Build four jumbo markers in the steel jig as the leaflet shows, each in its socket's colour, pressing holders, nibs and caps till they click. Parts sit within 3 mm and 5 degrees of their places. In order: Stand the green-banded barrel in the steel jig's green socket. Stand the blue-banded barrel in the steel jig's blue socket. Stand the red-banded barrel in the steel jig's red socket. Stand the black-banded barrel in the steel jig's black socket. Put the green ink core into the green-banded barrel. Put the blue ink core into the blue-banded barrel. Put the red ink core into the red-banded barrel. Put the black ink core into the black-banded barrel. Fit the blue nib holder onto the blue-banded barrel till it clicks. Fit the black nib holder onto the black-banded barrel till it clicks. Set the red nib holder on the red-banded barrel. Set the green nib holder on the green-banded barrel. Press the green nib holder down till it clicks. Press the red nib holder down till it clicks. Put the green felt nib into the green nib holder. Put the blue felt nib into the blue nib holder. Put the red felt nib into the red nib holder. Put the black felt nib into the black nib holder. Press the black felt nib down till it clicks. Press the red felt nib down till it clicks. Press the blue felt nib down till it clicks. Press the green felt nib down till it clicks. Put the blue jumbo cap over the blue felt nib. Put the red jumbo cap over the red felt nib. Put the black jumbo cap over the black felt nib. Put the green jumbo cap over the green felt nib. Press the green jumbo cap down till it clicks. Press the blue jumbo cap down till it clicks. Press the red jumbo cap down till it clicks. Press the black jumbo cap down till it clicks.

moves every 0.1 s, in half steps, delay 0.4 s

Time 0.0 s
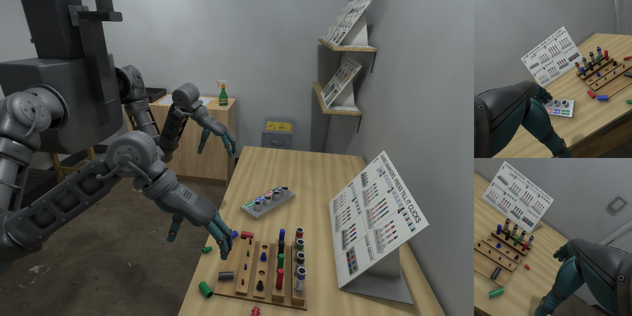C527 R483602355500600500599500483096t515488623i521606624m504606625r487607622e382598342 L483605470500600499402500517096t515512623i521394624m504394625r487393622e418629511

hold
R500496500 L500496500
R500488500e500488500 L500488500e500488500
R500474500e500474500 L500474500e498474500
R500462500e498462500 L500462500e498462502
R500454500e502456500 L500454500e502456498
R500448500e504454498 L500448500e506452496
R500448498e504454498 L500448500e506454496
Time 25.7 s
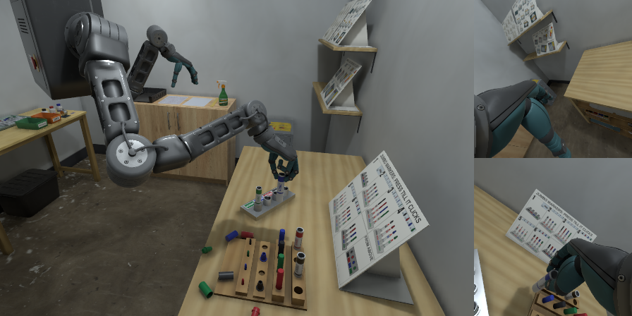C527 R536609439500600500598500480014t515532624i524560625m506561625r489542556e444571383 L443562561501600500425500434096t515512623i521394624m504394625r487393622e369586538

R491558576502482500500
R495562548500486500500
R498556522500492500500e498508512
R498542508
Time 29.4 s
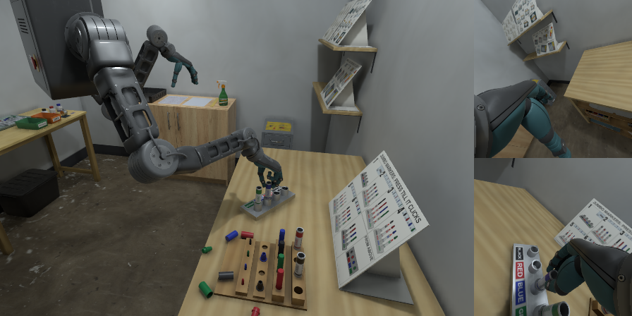C527 R532640474500600501600500509016t515530625i524560626m506562626r489543555e449581401 L443562561501600499425500434096t515512623i521394624m504394625r487393622e369586538

Rr500499505
R500486500r501499505
R500458500r501499504
R506438482500504498500r500499503
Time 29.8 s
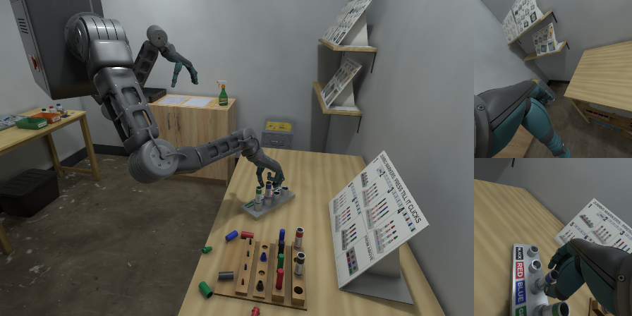C527 R532640474500600500600500509033t515523624i524571625m506571625r489542559e449581401 L443562561501600499425500434096t515512623i521394624m504394625r487393622e369586538

R513434454500512500500
R519448426500518500500e503474456
R524466408498520500500
R526482398498522500500
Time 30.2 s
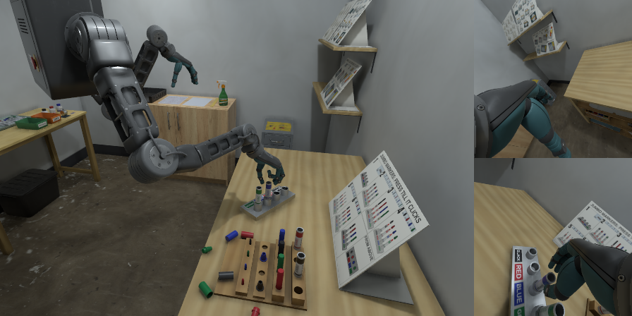C527 R532635474500600501600500509033t515523624i524571625m506571625r490541565e449580401 L443562561501600499425500434096t515512623i521394624m504394625r487393622e369586538

R526492396500524502500
R528496396500526502500
R530498396500526500500
R528502396500526500500
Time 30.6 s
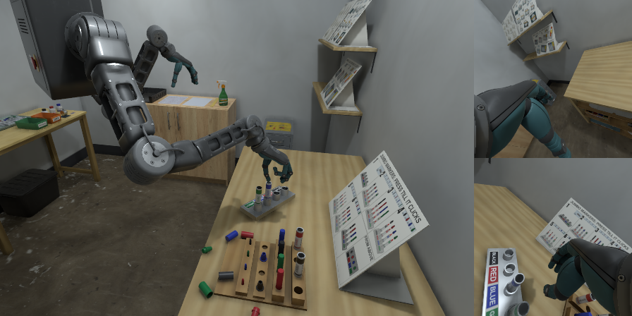C527 R537625458500600500600500496033t515523624i524571625m506571625r490540566e450575392 L443562561501600499425500434096t515512623i521394624m504394625r487393622e369586538

R526504396498524500500e492486478
R526510398498522500500e496486482
R528518404498520500500e498490488
R521532424500518500500e498498498
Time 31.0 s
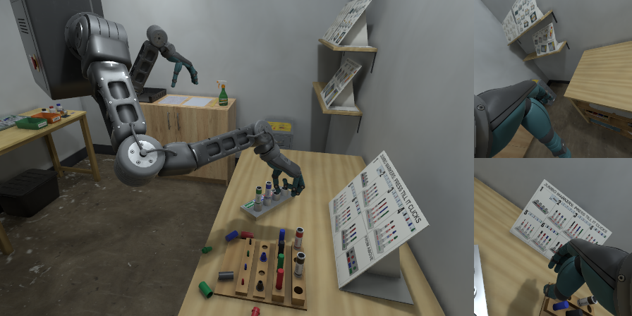C527 R543625436500600501598500478033t515523624i524571625m506571625r490540566e446572386 L443562561501600499425500434096t515512623i521394624m504394625r487393622e369586538

R513542450500514500500
R506542476500508500500
R502536492
R500522498
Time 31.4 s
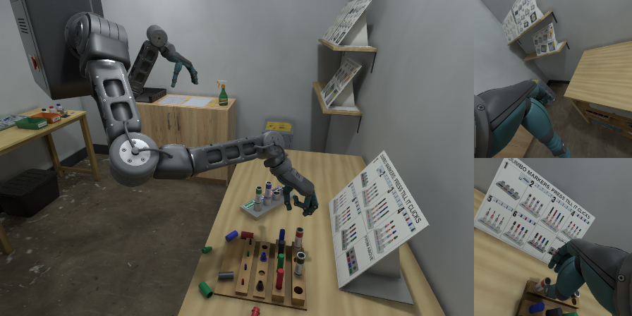C527 R549628415499600500593501463033t515523624i524571625m506571625r490540566e445570382 L443562561501600499425500434096t515512623i521394624m504394625r487393622e369586538

hold
R500502500
hold
hold
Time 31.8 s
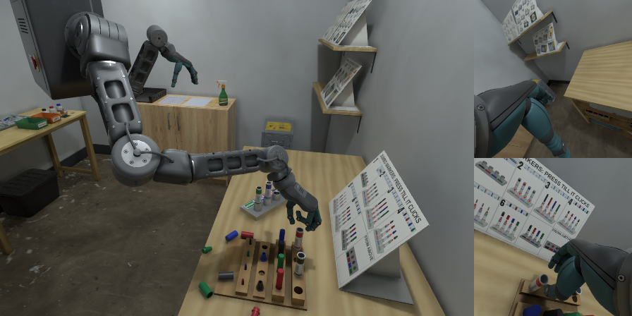C527 R550636411499600500591501458033t515523624i524571625m506571625r490540566e445571384 L443562561501600500425500434096t515512623i521394624m504394625r487393622e369586538

hold
R502510504
R504518506500502500500
R504522506
R502520504
R500520502
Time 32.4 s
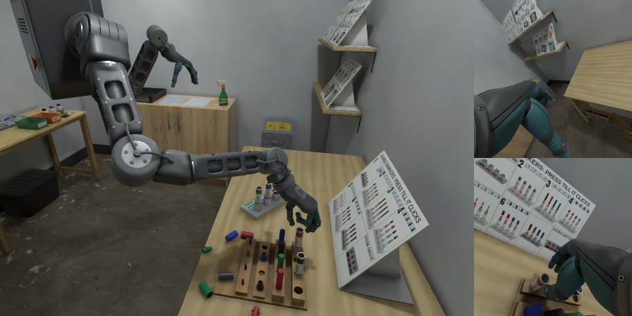C527 R550636411499600500591501458033t515523624i524571625m506571625r490540566e445572384 L443562561501600499425500434096t515512623i521394624m504394625r487393622e369586538

R500518502
R500516500
R500512500
hold
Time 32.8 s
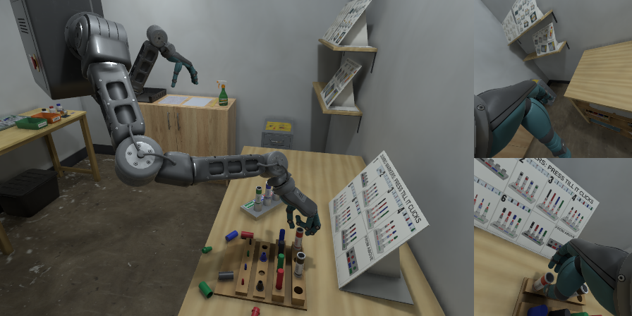C527 R550640412499600500591501458033t515523624i524571625m506571625r490540566e446573387 L443562561501600500425500434096t515512623i521394624m504394625r487393622e369586538

hold
hold
Rt500504500i500496500m500496500
hold
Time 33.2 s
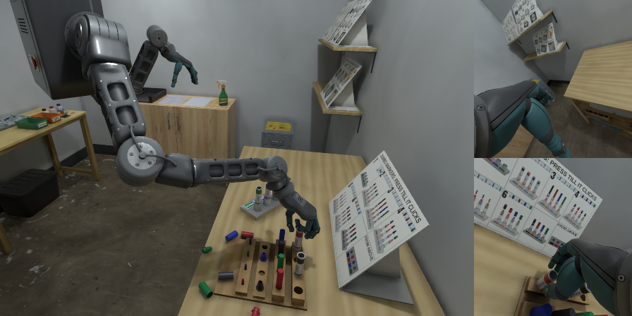C527 R550644412499600500591501458033t515523624i524571625m506571625r490540566e446574388 L443562561501600499425500434096t515512623i521394624m504394625r487393622e369586538

Rm500496500
Rt500503500i500497500m500496500
Ri500497500m500496500
Rt500503500i500497500m500496500
Rt500503500i500496500m500496500
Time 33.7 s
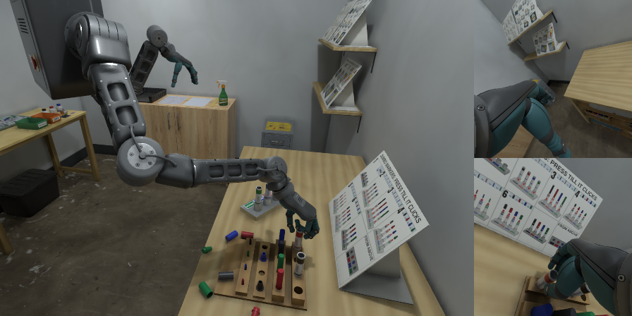C527 R550644412499600500591501458026t515526624i524568625m506567625r490540566e446574388 L443562561501600499425500434096t515512623i521394624m504394625r487393622e369586538

Rt500503500m500496500
Rt500499500i500496500m501500500
Ri500496500m500501500
Ri500498500
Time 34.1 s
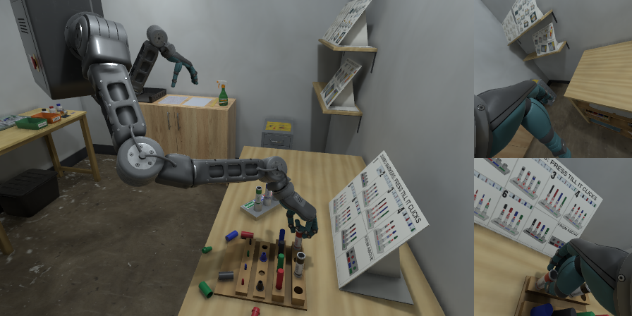C527 R550644412499600500591501458020t515529624i524564625m506563625r490540566e446574388 L443562561501600499425500434096t515512623i521394624m504394625r487393622e369586538

Rt501508499m500496499r500500499
Rt501514497i499498499m500494498r500500497
Rt501509498i499498499m500496499
R500490500t501508498i499496498m500496498r500500497
